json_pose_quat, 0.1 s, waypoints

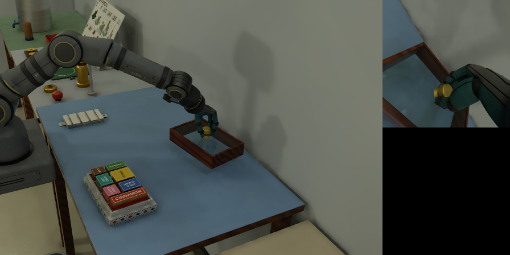R 630 -189 95, 2 -10 -99, 98 21 0, 13, tips 13 26 104, 20 52 105, 5 51 105. Base. Camera 50 -1176 771, 41 76 -50, 89 -45 3
{"arm": {"position": [0.630, -0.189, 0.095], "rotation": [0.040, 0.629, 0.775, -0.032], "gripper": 0.013, "thumb": [0.013, 0.026, 0.104], "index": [0.020, 0.052, 0.105], "middle": [0.005, 0.051, 0.105]}, "base": [0.000, 0.000, 0.000]}

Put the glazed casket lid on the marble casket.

{"arm": {"position": [0.552, -0.208, 0.126], "rotation": [0.039, 0.624, 0.780, -0.033], "gripper": 0.000, "thumb": [0.014, 0.036, 0.101], "index": [0.019, 0.046, 0.103], "middle": [0.005, 0.048, 0.104]}, "base": [0.001, 0.000, 0.000]}
